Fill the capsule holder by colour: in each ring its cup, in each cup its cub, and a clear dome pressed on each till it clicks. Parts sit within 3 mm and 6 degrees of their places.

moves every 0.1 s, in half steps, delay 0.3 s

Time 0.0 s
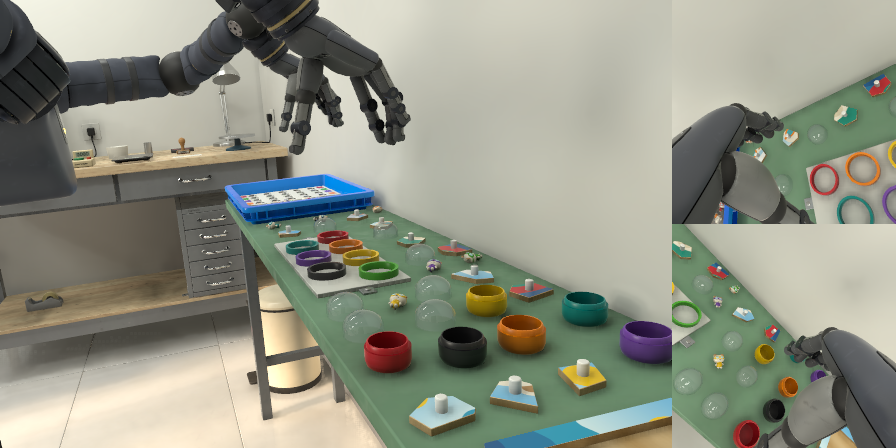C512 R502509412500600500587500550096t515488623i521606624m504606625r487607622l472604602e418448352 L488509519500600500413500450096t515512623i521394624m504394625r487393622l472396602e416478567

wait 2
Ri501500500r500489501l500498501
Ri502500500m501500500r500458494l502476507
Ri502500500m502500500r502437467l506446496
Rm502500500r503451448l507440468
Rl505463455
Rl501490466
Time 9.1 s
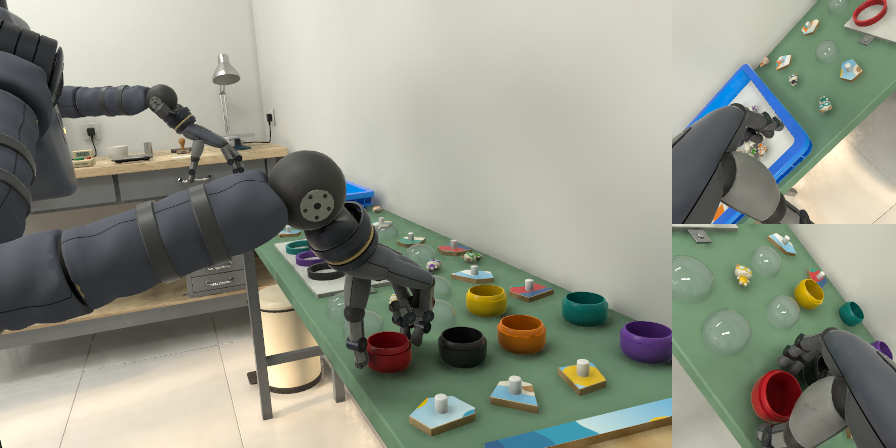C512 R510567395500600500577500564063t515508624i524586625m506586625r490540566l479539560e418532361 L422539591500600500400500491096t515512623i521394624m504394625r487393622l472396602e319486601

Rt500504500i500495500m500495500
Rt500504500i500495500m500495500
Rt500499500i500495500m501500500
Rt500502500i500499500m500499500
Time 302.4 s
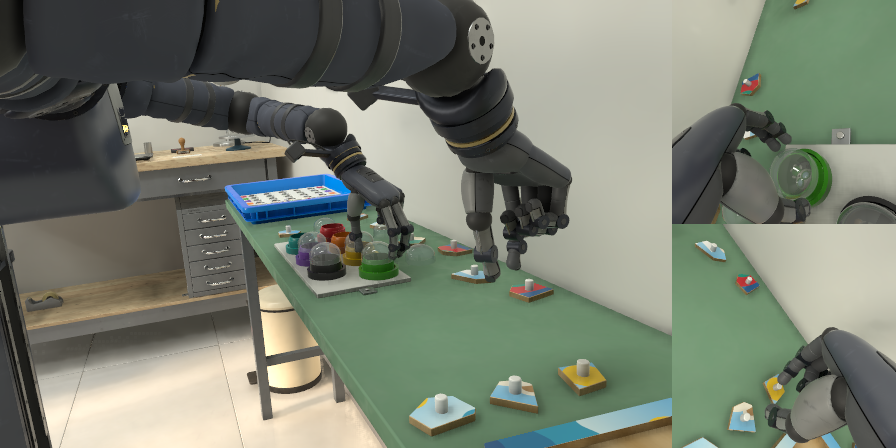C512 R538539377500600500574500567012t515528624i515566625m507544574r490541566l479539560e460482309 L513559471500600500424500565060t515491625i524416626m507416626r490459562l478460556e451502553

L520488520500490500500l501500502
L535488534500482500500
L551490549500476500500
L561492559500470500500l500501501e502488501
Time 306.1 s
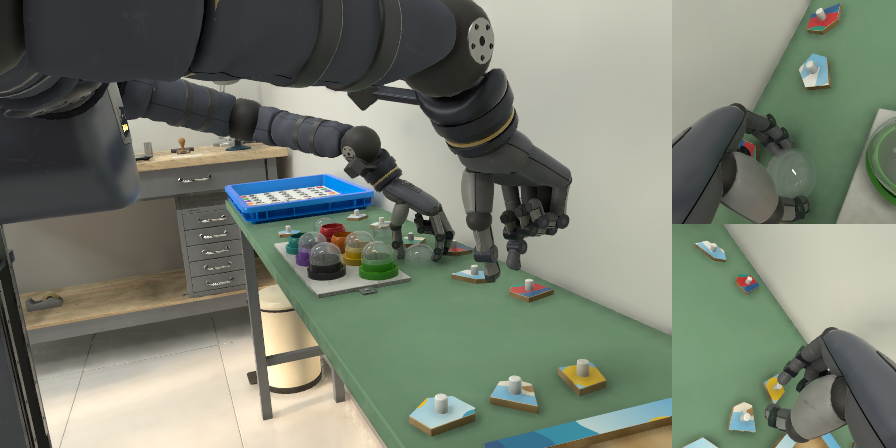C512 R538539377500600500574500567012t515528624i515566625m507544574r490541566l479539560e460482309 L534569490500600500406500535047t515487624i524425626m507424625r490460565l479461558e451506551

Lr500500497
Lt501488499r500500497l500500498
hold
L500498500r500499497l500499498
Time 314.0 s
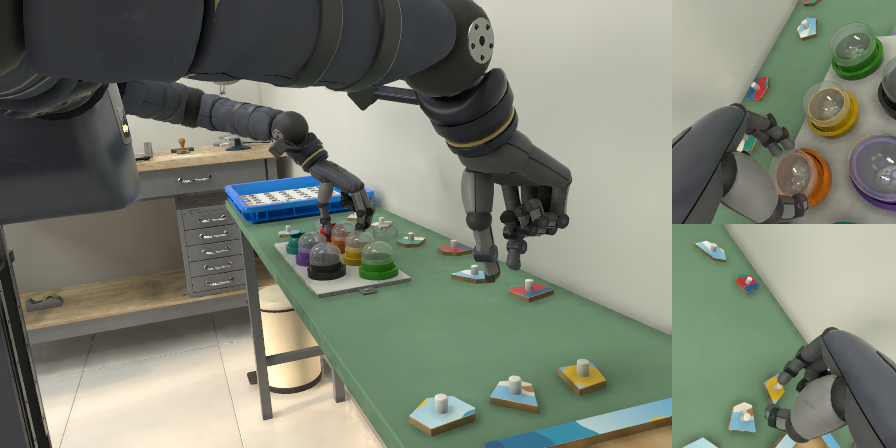C512 R538539377500600500574500567012t515528624i515566625m507544574r490541566l479539560e460482309 L501560513500600500406500534047t515487625i525426626m506424626r490458556l478458551e417497573

Lt500505500i500492500m500494500r500500503l500501504
Lt500501500i499494500r500501504l500501503
Li499496500r500501507l501502505
Ll500500503
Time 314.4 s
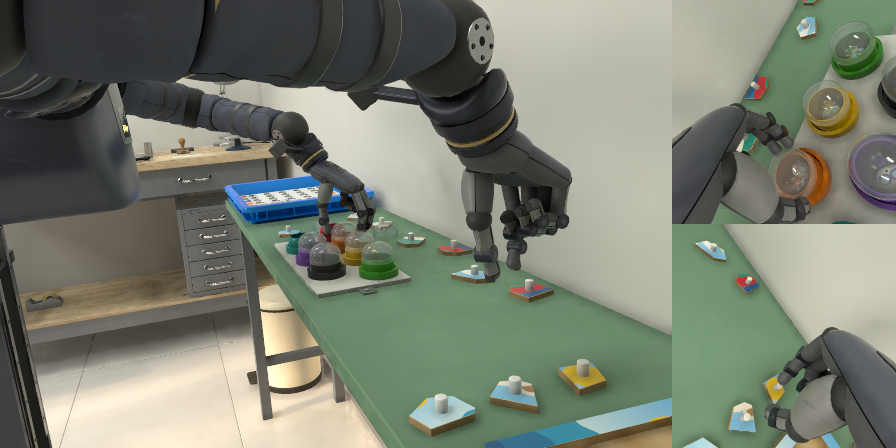C512 R538539377500600500574500567012t515528624i515566625m507544574r490541566l479539560e460482309 L501560513500600500406500534057t515491625i525420626m507419626r490459557l478459552e417497573

Lr500500502l500499503
L502496504r500500502l500500502
L507492510t500502500i500497500m500497500r500500502
L523486530
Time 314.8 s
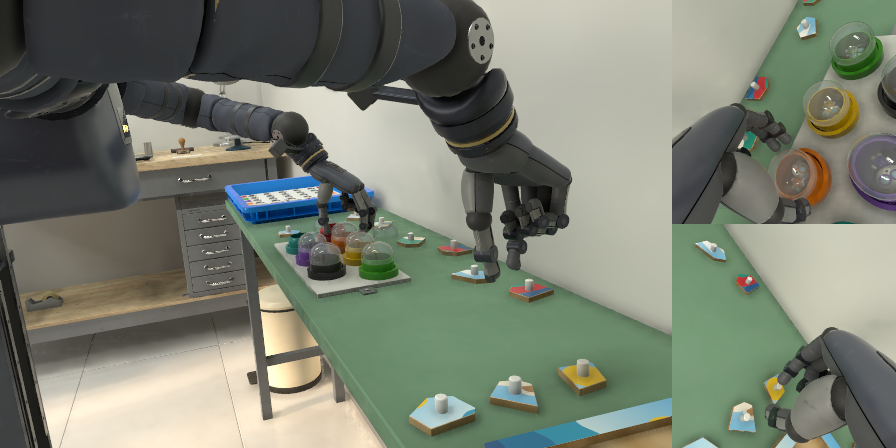C512 R538539377500600500574500567012t515528624i515566625m507544574r490541566l479539560e460482309 L501560513500600500406500534059t515491625i524416626m507416626r490460563l478460557e417497573

L540486550i500498500r500500502l501500501
L554488568
L564490578l500500501
L565490579l500501501
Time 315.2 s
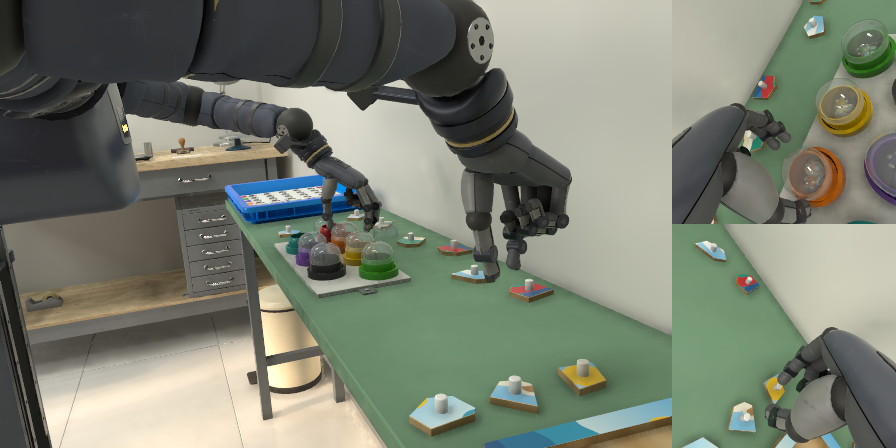C512 R538539377500600500574500567012t515528624i515566625m507544574r490541566l479539560e460482309 L505558519500600500406500534064t515492625i524414626m507414626r490460565l478460558e418495573

L559492575e532492491
L545494557
L528496536501502498500
L512498517
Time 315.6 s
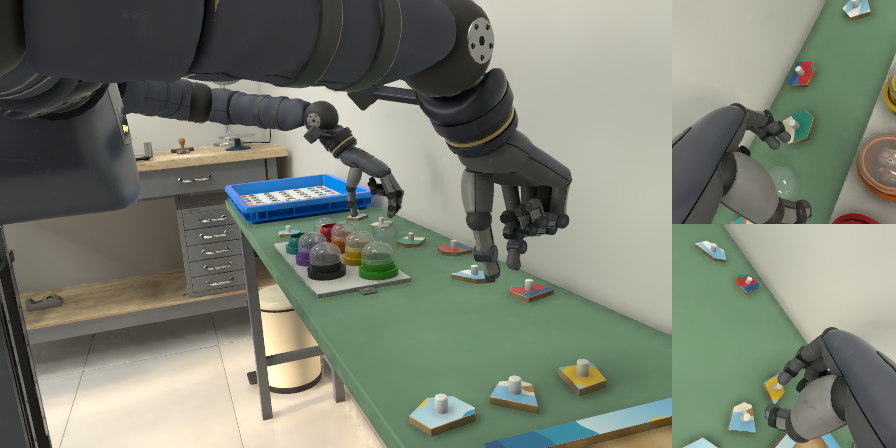C512 R538539377500600500574500567012t515528624i515566625m507544574r490541566l479539560e460482309 L519556535499600499406500534064t515493625i524414626m507413626r490460566l478461560e423494571

hold
hold
hold
hold
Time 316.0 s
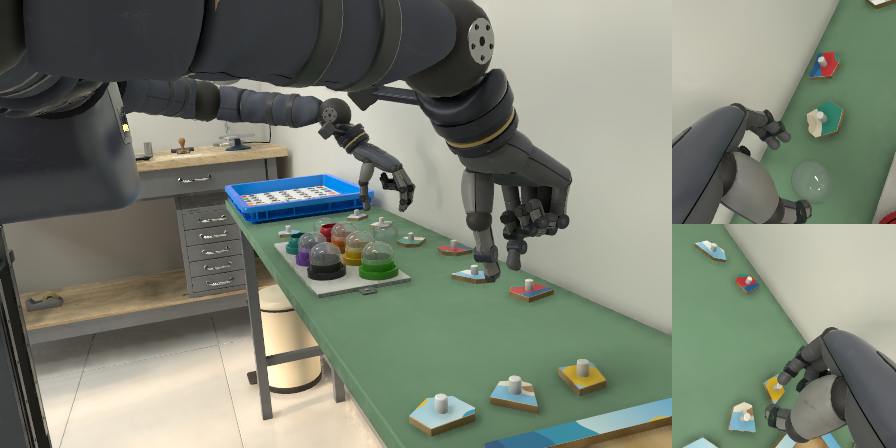C512 R538539377500600500574500567012t515528624i515566625m507544574r490541566l479539560e460482309 L523555540500600500406500535064t515493625i524414626m507413626r490460566l479461560e425494571

L499516502
L497532500
L498550499
L500558500500498500500
L500548500
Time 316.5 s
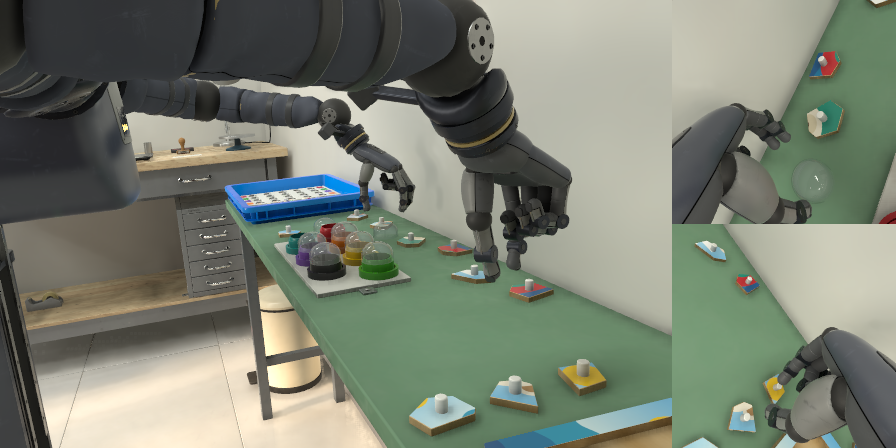C512 R538539377500600500574500567012t515528624i515566625m507544574r490541566l479539560e460482309 L522558540500600500406500535064t515493625i524414626m507413626r490460566l479461560e425495570

L498528499500500500500
hold
L499502502
Lt500497500i500503500m500504500
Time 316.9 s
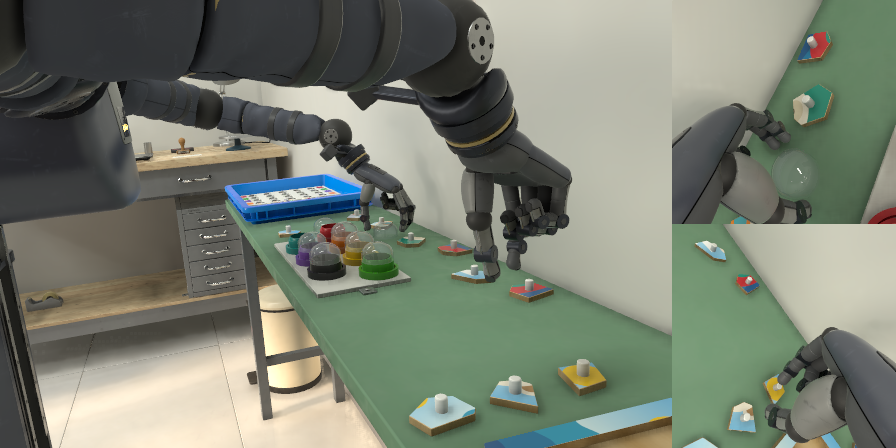C512 R538539377500600500574500567012t515528624i515566625m507544574r490541566l479539560e460482309 L522568540500600500406500534064t515493625i524414626m507413626r490460566l479461560e426499569

L500500500t500496500i500504500m500505500
Lt500496500i500504500m500505500
Lt500496500i500504500m500505500
Lt500496500i500505500m500506500
